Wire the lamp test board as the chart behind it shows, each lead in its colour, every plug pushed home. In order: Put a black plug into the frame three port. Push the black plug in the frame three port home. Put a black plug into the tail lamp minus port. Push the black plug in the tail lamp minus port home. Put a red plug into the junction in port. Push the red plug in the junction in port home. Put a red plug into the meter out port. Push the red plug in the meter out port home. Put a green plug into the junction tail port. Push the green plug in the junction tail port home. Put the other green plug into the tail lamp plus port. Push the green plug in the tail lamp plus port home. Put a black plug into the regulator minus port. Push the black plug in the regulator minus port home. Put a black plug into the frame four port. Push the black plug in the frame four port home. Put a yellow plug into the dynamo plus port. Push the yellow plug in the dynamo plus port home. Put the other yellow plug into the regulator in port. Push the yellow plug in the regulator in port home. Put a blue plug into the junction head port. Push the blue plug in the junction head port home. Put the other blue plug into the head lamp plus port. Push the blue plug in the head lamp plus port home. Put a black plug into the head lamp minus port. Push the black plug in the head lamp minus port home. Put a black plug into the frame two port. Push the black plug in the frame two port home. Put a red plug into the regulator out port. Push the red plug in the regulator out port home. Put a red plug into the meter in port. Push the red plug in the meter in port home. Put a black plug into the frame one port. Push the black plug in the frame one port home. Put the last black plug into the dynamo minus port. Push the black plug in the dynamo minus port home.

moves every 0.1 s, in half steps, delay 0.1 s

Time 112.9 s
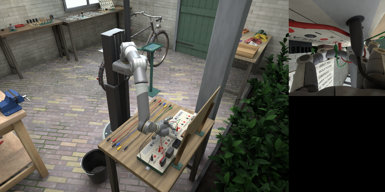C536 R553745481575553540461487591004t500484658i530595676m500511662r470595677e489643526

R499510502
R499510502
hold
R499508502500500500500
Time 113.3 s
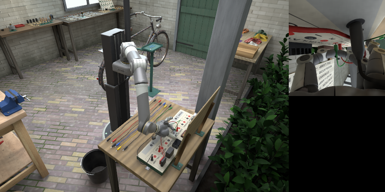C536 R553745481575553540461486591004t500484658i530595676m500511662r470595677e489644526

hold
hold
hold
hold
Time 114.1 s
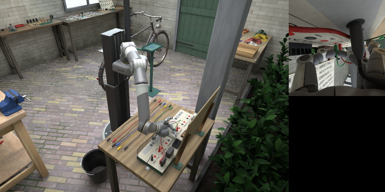C536 R553745481575553540461485591004t500484658i530601673m500511661r470602673e489643526

R500498500491498514500t500494500i500522486m500509498r500516489
R502494501483498526500t500494500i500518485m500509500r500513490
R506492502481498532500t500497500m500505501r500509493
R506496502481496534500i500505495m500501501r500507495
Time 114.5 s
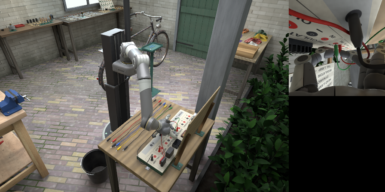C536 R553745481564568535462488592019t500478658i530622659m500520660r470621660e496633530

R504498501481496534500i500504496
R504498501483498534500r500501499
R505496504483498534500
R505498504481496534500
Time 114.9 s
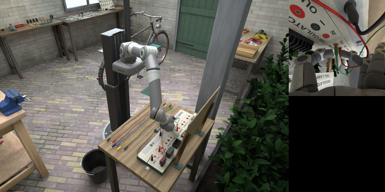C536 R553745481545586526463491592019t500478658i530622659m500520660r470624657e509623538

R506500502480496536500
R506498502481496534500
R505500504481496534500
R505500504481498534500
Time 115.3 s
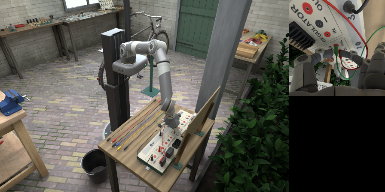C536 R554745481521597513462496592018t500478658i530622659m500520660r470624657e523619549

R506500502483498534500
R506500502484498530500
R504500501489498520500
R499502502495498509500
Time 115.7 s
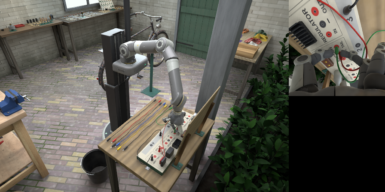C536 R555745481502600503461498592018t500478658i530622659m500520660r470624657e532621558

hold
hold
hold
Rt500504500i500502498m500495500
Rt500505500
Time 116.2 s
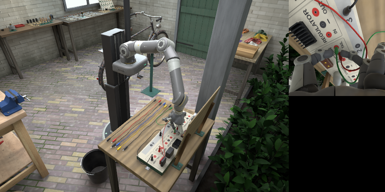C536 R554745481499600502460498592017t500478658i530622659m500519660r470624657e534621560

Rm500495500
Rt500504500m500495500
Rt500499500m500495500
Rt500502498m500493496r500499501
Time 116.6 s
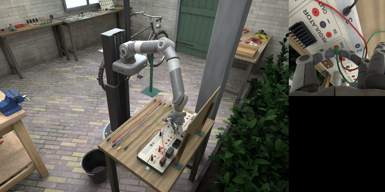C536 R554745481500600502460498592008t500482658i530621660m500514661r470624657e534621560

R500500500t500511493i500500499m500481488r500494505
Rt500519488i500496503m500472479r500493506
Rt500520487i500494505m500471478r500492506
Rt500520488i500494504m500470478r500492506
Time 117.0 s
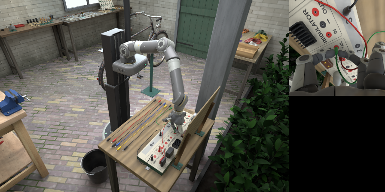C536 R554745481499600502460498592005t500483657i530614666m500512659r470618662e534621560

R500500500i500496503r500492506
R500504500t500520487i500496503r500492505
R500510500t500520487i500494504m500469477r500492505
R500516500i500497502r500492505
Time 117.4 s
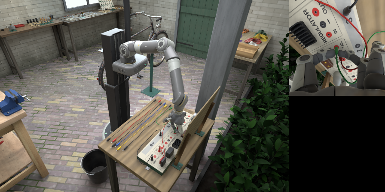C536 R554745481500600502460498592005t500484657i530610669m500512660r470609668e534621560

R499522502r500492505
R499528502i500499500r500492505
R497528501r500492504
R497526503i500498501
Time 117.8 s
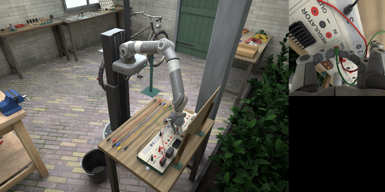C536 R554747481500600501460499592005t500484657i530606671m500513659r470599675e535623559

Ri500495503
Ri500494503r500497501
hold
hold
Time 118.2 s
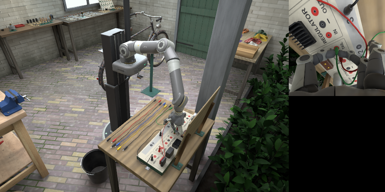C536 R554747481500600501460499592005t500484657i530601674m500513659r470595676e535623559

R497522503t500519488i500499501m500469478r500501500
R497516501500500500500t500514492i500506497m500476485r500508496
R499508502t500503498i500516490m500493496r500520489
R497498501t500495500i500516489m500506500r500522487
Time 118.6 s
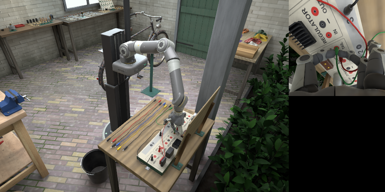C536 R554747481500600500460500592005t500484657i530602673m500512659r470599674e535622560

R485480495t500493501i500519485m500508501r500522485
R472460489t500493501m500509501
R474438489501500498500t500496501i500509493m500505501r500507494
R484426499503498497500t500499500r500503497
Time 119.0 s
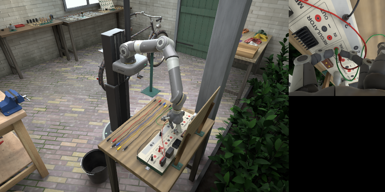C536 R550741480500600501460499592019t500478658i530622658m500520660r470623659e533619560

R496420524508496494500m500499500e473436512
R504422554514494490500t500499500m500501500
R505454588519492487500r500503497
R508492612521490486500m500501500
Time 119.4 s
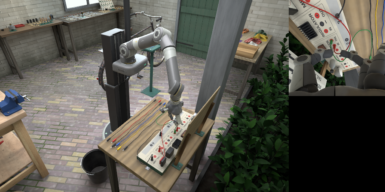C536 R550724491508599509456495590021t500477658i530625657m500521660r470622660e526601565

R513514622521490486500
R512516624521490486500
R508514625521490486500
R508514625521490486500
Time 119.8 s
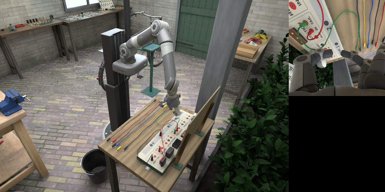C536 R552727518517595525448487585021t500476658i530625657m500521660r470622660e522592570

R509518621521490486500
R510522619519490485500
R508534604519490485500e488502486
R506548586519492487500
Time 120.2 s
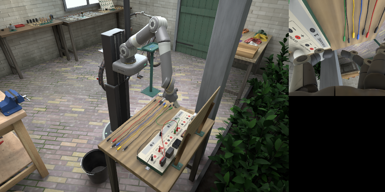C536 R554732544525589539440482578021t500476658i530625657m500521660r470622659e520589570

R504560564516494490500
R505566550511494491500
R502566539509496492500
R501558530508496494500
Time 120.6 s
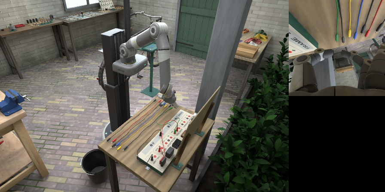C536 R555745556528583548436479574022t500476658i530625657m500521660r470622659e522599563

R499536516506498496500
R500516506
hold
hold
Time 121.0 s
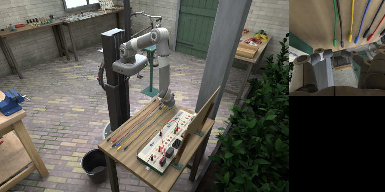C536 R555750558530581551435478573022t500476658i530625657m500521660r470622659e523603559

hold
R500518500
R498536499
R498542499
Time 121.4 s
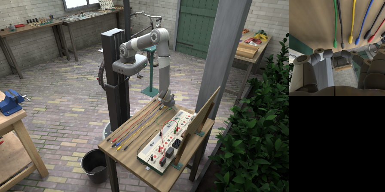C536 R555754558529581551435478573022t500476658i530625657m500521660r470622659e524606558

R498534499
R499518502
R500506500
Rt500505501m500495500r500503497
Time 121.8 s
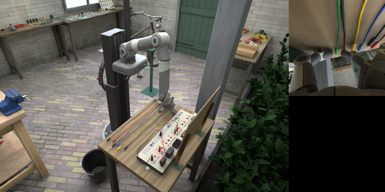C536 R555758558530581550435479573021t500477657i530625657m500521660r470622659e524610556

hold
Rm500495500
Rt500504501m500495500r500503497
Rt500503500m500495500
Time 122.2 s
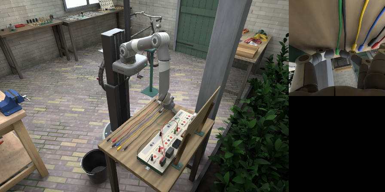C536 R555758558530581550435479573011t500481658i530625657m500516660r470621660e524610556

Rt500503500m500495500
Rt500503500m500495500
Rt500504500m500495500
Rt500500499m500497498
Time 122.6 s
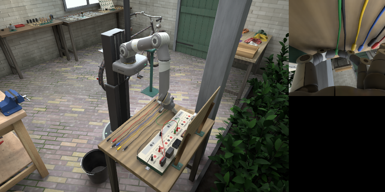C536 R555759558530581550435479573005t500484658i530625657m500512661r470621661e524610556

Rt500504497i500496503m500491494r500501499
Rt500507495i500492506m500486490r500497503
Ri500492507m500485491r500493505
R499496502t500509496i500492506m500484491r500492506
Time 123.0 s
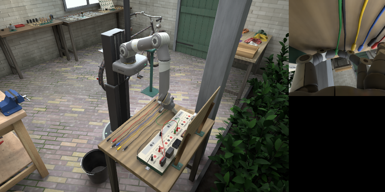C536 R555759558530581550435479573005t500483657i530619662m500512660r470617664e525610556

R497486501i500492506r500492506
R493474496t500508496i500492506m500487493r500492505
R485466487t500505497i500492505m500492495r500493505
R479462481i500492505m500493496r500496502
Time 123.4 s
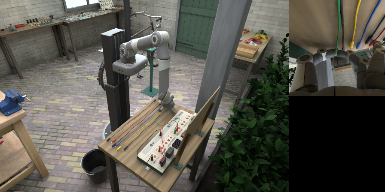C536 R554754557530581550435479573004t500483658i530610669m500511660r470607671e523606557

R476464477i500493504r500496502
R480472483i500493504r500500499
R490484491i500494503
hold
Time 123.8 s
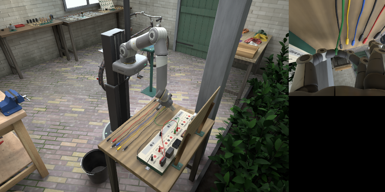C536 R550748553530581550435479573005t500483658i530601674m500511660r470601675e520602558

Ri500497501
Ri500497501
Ri500496501
hold
R498482493495496503500
R495450484485490508500
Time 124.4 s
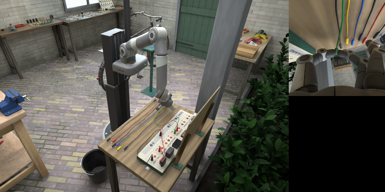C536 R550748553530581551435478573005t500483658i530595676m500511660r470601674e520602558

R492422466473486512500e493426567
R488410446465482516500
R482424419460478519500t500506497m500491495
R474454397460476519500t500507496m500489494
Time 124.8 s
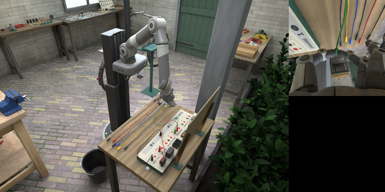C536 R547731543516593534428488568005t500483658i530594676m500511660r470601674e518585575

R472478384460478519500t500508496m500488493
R470490379460478519500t500509495m500486492
R470494379460478519500t500510494m500485490
R470496379458480518500
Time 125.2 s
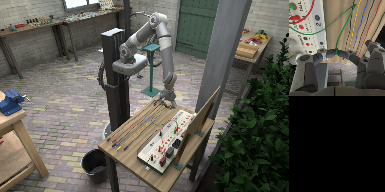C536 R540726517500600507418496557004t500483658i530594676m500511661r470601674e523587578

R468496378458480518500m500485491
R468496378458478518500
R468496378458478518500
R468496378458480518500
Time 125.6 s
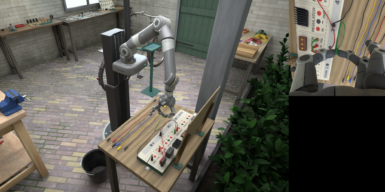C536 R534725493489598481411499546004t500483658i530594676m500511660r470601674e528592578

R466496378457480517500
R466498378457478517500
R468498378458478518500
R466498378458478518500
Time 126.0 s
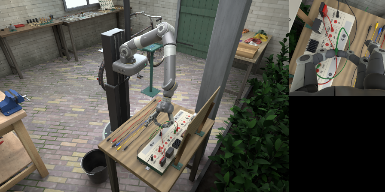C536 R527724466483585451405499531004t500483658i530594676m500511660r470601674e535602576

R468504385457478517500
R469516395457480517500
R475534416466482514500
R484554444478488510500
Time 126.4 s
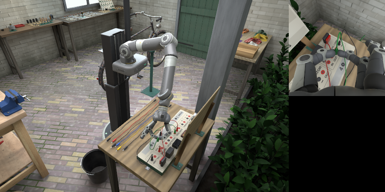C536 R520726438483562423402492516004t500483658i530594676m500511660r470601674e542626568

R488564471486494506500e523606495
R497566491491496503500
R502554501493496502500m500484490
R497532501
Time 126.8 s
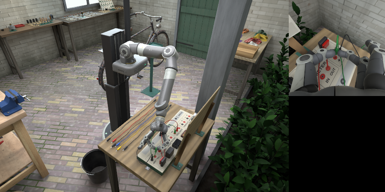C536 R518739432485554417401490512004t500483658i530594676m500511660r470601674e546644567

hold
Rt500508496i500499501m500488493r500506496
Rt500505498m500492496
R500502500
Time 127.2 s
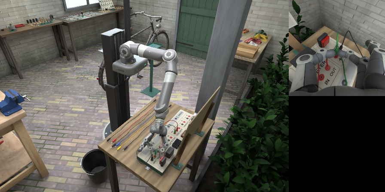C536 R518741432485553417401490511004t500483658i530594676m500511661r470601674e546646567

Rt500505497
R499504502t500507496i500501500m500489494r500506496
R499508502500502500500
R499510502
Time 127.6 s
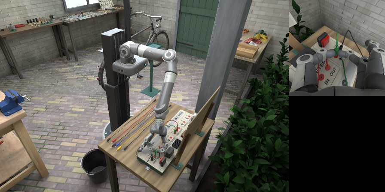C536 R518742432485553417401490512004t500483658i530595677m500511661r470602674e546647567

R502508501m500488494
R502508501
R500510500
R500508500
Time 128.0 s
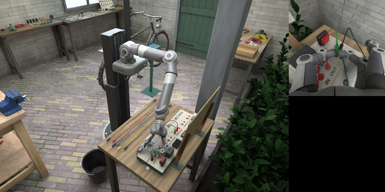C536 R518744432484553417401490512004t500483659i530595677m500511661r470602674e546649568

Rt500509495m500487492
R500506500t500510495m500485491
Rt500511493m500483489
Rt500513492m500480487
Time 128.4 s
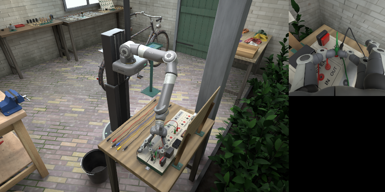C536 R518744432485553417401490512004t500484659i530595677m500511661r470602674e546649567

Rt500514492m500478486
Rt500515490m500476484
R497506501
R496506501501500503500t500516490
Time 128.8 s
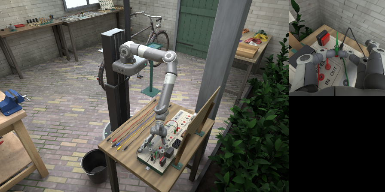C536 R518744432485553417401490512004t500484659i530595677m500511661r470602674e546649567

R493506502501500504500
R491506503500502506500
hold
R497506501501500503500
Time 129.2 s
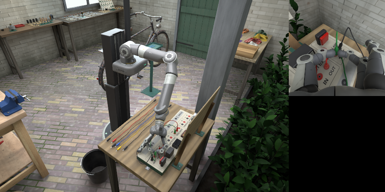C536 R517744432483553417402487512004t500484659i530595677m500511661r470602674e547651568

R499508502
R500510500
R500512500
R499514502
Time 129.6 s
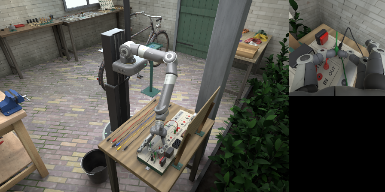C536 R517745432483553417402486512004t500484659i530595677m500511661r470602674e547651568

R499510502
hold
Rt500512493m500482489
hold
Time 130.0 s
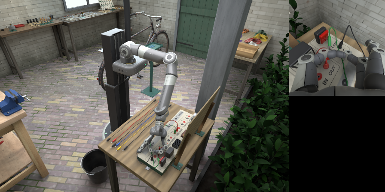C536 R517746432483553417402486512000t500488656i530595677m500505658r470602674e547652568

hold
hold
R498474499506492502500r500503498
R496450499512482502500t500509495i500504498m500487491
R498448493518474502500t500498499i500516491m500501498r500514491e429360435
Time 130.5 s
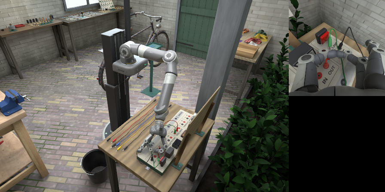C536 R517741432487556418401485505000t500488657i530595676m500505658r470601674e543640564

R501460490522470503500t500489501i500520488m500515501r500521484e403366429
R504472487522468503500t500486502i500524484m500518502r500519486e387388426
R504482487521470500500t500489502e380412430
R504486487521470500500t500493501i500510492r500506495
